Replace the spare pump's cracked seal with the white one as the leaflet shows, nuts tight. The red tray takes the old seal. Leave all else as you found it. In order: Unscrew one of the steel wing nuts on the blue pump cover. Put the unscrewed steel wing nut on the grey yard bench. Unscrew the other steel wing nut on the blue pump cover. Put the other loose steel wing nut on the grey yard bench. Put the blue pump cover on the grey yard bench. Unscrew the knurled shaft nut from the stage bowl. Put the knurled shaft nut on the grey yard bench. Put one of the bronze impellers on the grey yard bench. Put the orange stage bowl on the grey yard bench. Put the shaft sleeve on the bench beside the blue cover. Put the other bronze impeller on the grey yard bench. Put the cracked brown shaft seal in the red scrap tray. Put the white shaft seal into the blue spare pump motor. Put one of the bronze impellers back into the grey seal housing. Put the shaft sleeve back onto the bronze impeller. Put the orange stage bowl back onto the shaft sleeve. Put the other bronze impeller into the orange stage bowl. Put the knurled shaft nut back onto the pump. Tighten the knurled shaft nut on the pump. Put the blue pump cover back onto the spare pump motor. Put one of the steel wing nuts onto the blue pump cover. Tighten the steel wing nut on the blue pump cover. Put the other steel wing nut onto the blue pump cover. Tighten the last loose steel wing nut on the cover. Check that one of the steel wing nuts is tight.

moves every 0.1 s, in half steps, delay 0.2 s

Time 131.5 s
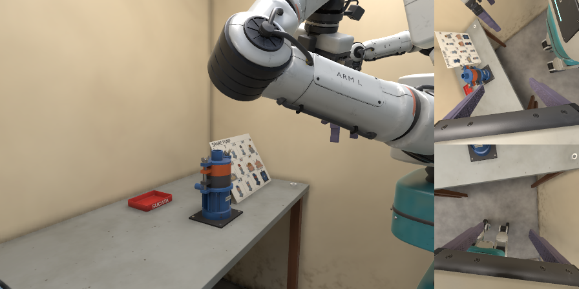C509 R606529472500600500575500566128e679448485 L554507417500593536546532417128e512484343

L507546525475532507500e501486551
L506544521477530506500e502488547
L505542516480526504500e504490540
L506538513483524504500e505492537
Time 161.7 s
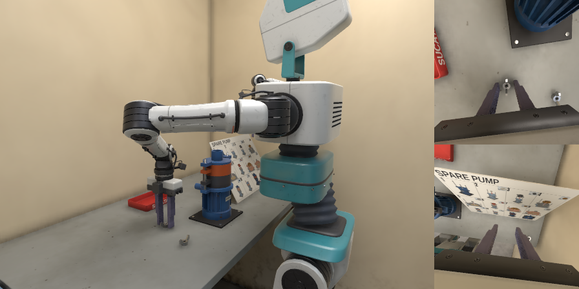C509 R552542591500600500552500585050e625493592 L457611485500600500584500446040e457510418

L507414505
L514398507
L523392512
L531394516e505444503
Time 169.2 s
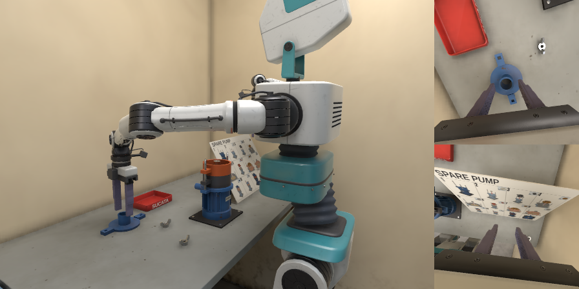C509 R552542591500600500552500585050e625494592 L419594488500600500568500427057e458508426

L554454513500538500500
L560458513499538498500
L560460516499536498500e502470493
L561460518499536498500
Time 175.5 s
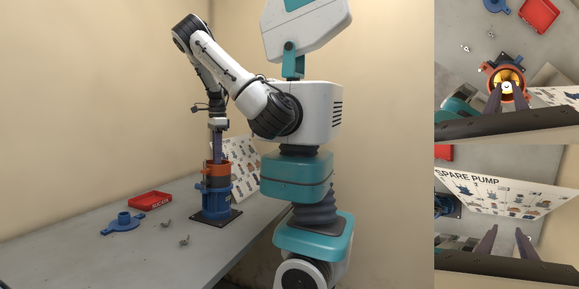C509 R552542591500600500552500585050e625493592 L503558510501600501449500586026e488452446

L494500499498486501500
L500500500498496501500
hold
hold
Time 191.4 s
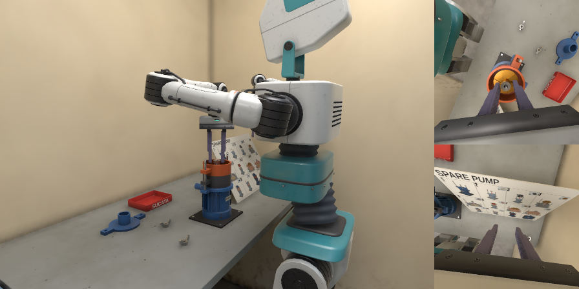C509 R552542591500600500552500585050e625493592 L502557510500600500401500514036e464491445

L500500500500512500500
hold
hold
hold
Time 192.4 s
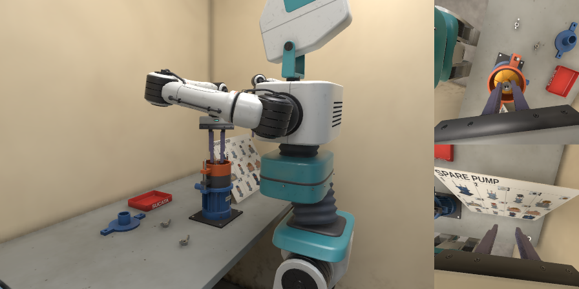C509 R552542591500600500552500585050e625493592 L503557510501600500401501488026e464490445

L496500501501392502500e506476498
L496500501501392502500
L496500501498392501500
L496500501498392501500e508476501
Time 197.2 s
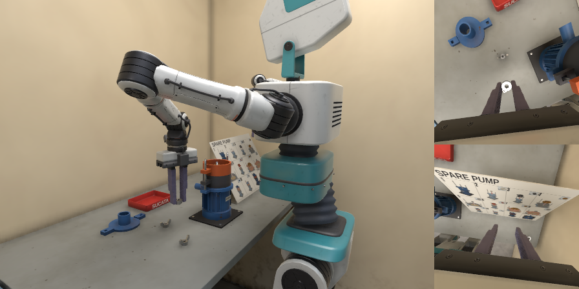C509 R552542591500600500552500585050e625493592 L469587468501600500581500559026e461491399

L482574478500532500500e496548493
L490566488500528500500e496546495
L496546495501522502500e498540501
Re502496499 L499530498501514502500e503522503
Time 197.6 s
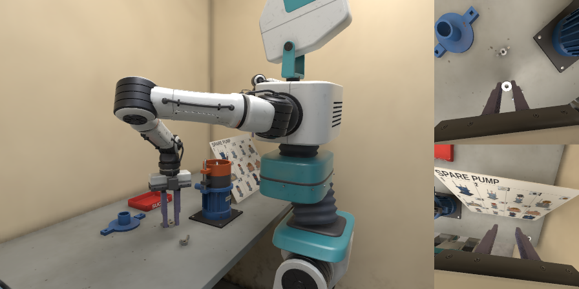C509 R552542591500600500552500585050e625493592 L465605463501600500594499533026e460502397

L501518502
L501510502500502500518
hold
L500504500
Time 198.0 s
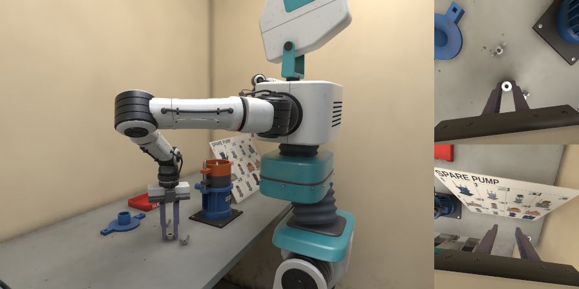C509 R552542591500600500552500585050e625492592 L465610463500600500596500527026e460506397

hold
hold
hold
hold
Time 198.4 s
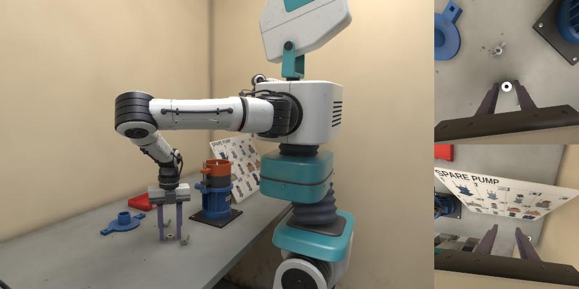C509 R552542591500600500552500585050e625493592 L465611463500600500596500527044e460506398

hold
L500474500
L501444502500500500497
L508418509500506500500
L516406520500514500500e504454502
L525402531500522500500
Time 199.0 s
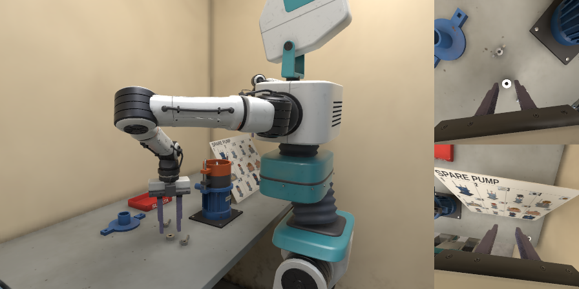C509 R552542591500600500552500585050e625493592 L465600463500600500597500525044e461501395

L530404537499526498500
L533404540499528498500
L533406540499530498500
L533406540499530498500e505450537
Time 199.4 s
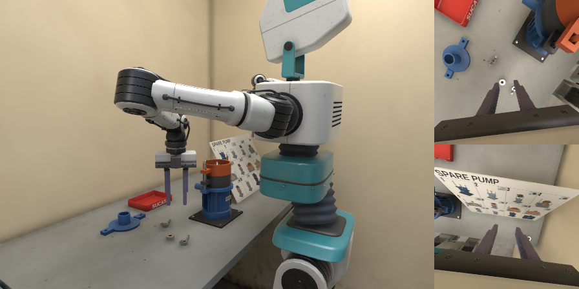C509 R552542591500600500552500585050e625493592 L471578471500600501600500507041e461491399

L531406542500528500500
L533406543500528500500
L537410545499530498500
L546430556499530498500
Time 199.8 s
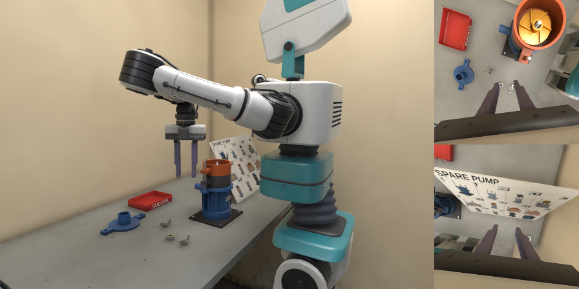C509 R552542591500600500552500585050e625493592 L480555481500600500598500482041e463481407

L557454570500530500500
L563480580500530500500e513476595
L565498583500530500500e517484600
L560510577502526499500e519496593
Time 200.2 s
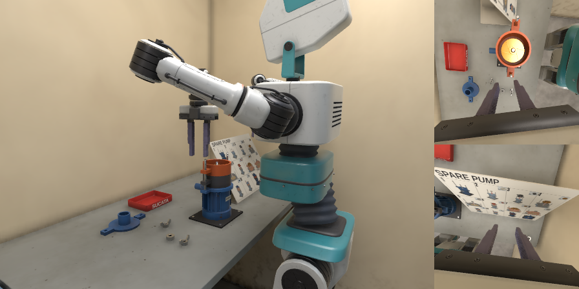C509 R552542591500600500552500585050e625493592 L490546495500600500593500462041e465474424

L553518565502522499500
L535538543502514499500
L517556525503508500500
L505554509
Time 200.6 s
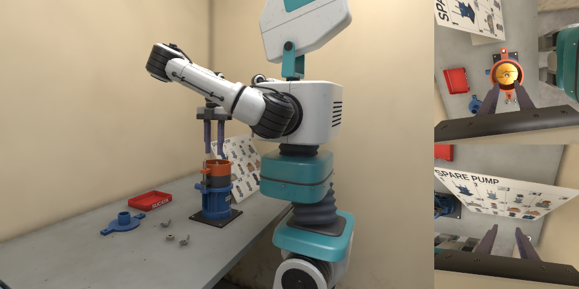C509 R552542591500600500552500585050e625493592 L501551509500600499585500447041e468475442

L501540502
L500524500
L499512498500500500460
L499506498
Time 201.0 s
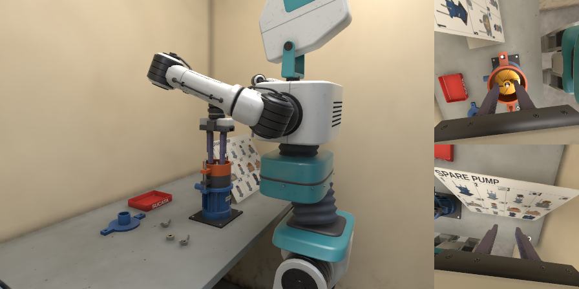C509 R552542591500600500552500585050e625493592 L502560510500600500584500446041e468479445

L500504500
hold
hold
hold
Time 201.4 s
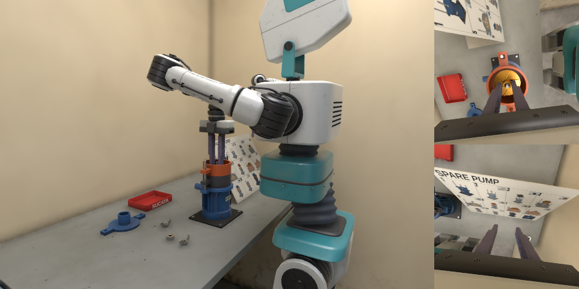C509 R552542591500600500552500585050e625493592 L502561510500600500584500446023e467480445

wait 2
L498476501
L498452501
L496434498
L494430492
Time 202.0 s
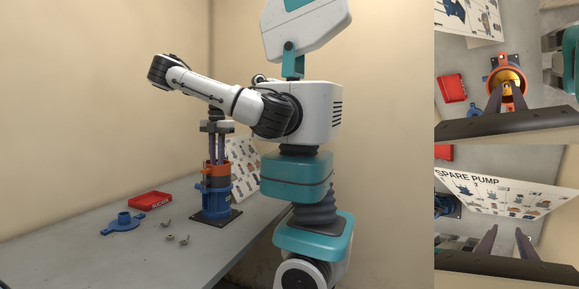C509 R552542591500600500552500585050e625493592 L502558510500600500584500446023e468478444

L486440467
L476458442e490480434
L464476421e483490410
L458488408
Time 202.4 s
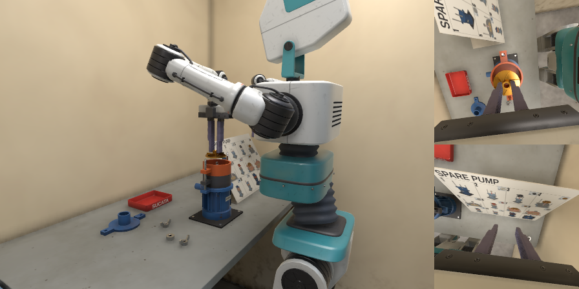C509 R552542591500600500552500585050e625493592 L500544505500600500584501446023e467472435

L457498403
L457508403
L459530409
L463552417e499540410
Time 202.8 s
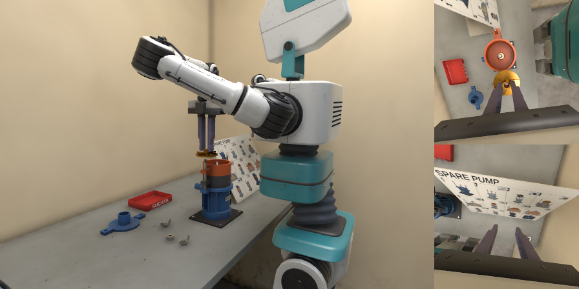C509 R552542591500600500552500585050e625493592 L491543485500600501584501446023e464476411

L467566428e502544421
L470574434e504552429
L472578437e508552431
L474580436e517546432
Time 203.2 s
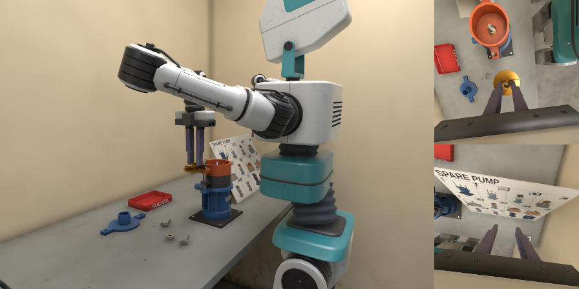C509 R552542591500600500552500585050e625493592 L483555468500600500584500446023e464486393

L474580436
L471578436
L471576436
L472578437
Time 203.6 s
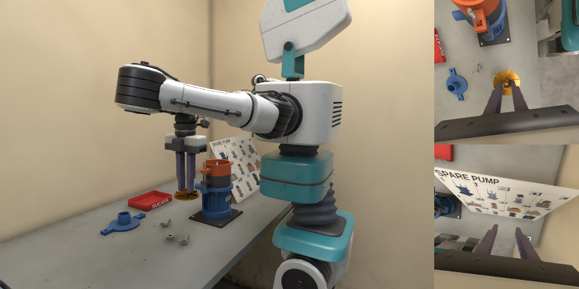C509 R552542591500600500552500585050e625493592 L477573454500600500584500446023e469497378

L472578437
L472578440
L478578451
L485576466
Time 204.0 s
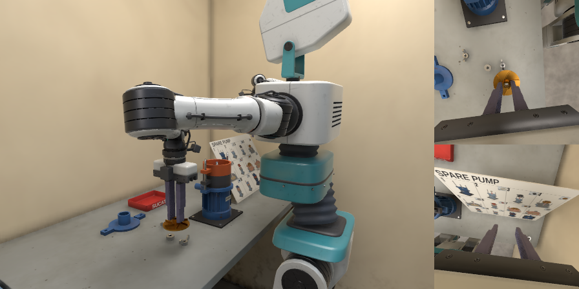C509 R552542591500600500552500585050e625493592 L471590440500600500584500446023e477506366

L493558482
L498538494
L498520501e491498508
L500512500500500500519
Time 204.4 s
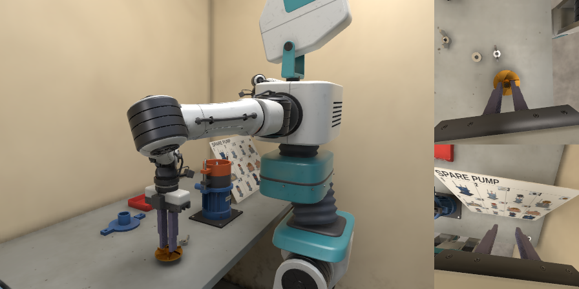C509 R552542591500600500552500585050e625493592 L468605433500600500584500446023e478509365

hold
L500502500
hold
hold
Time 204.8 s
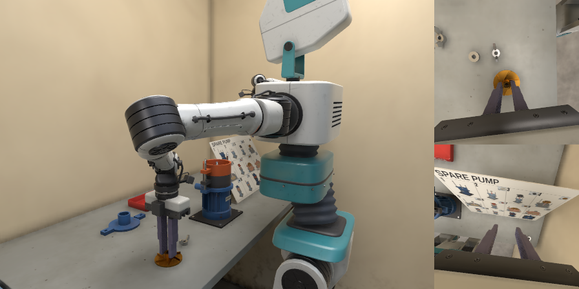C509 R552542591500600500552500585050e625493592 L468608433500600500584500446042e477509366

hold
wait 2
L501474502
L504444505500500500540
L512424521500500500540
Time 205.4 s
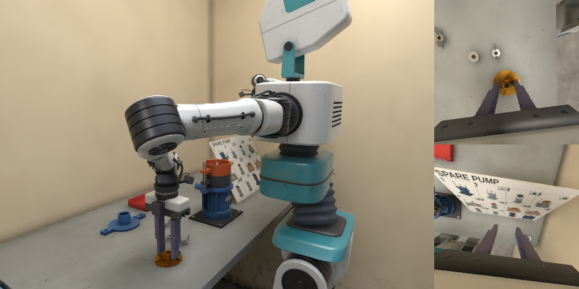C509 R552542591500600500552500585050e625493592 L468606434500600500584500446042e478508365

L519416542500500500540
L525418559499500498540
L531422570499500498540e454464561
L534426573499500498540e453454572
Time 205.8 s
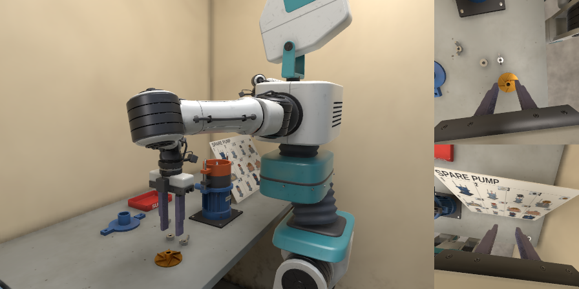C509 R552542591500600500552500585050e625493592 L472588442500600500584501446068e475504368

L534426573500500500540
L534426576500500500524
L532426574
L532428574
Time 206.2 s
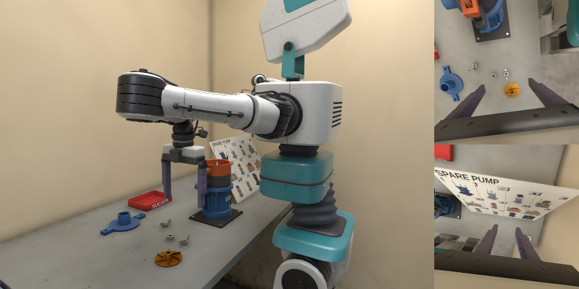C509 R552542591500600500552500585050e625493592 L480570460499600500584500446128e466494385

L534428573
L534426573e494448578
L534428576e500448580
L536444582e505456589
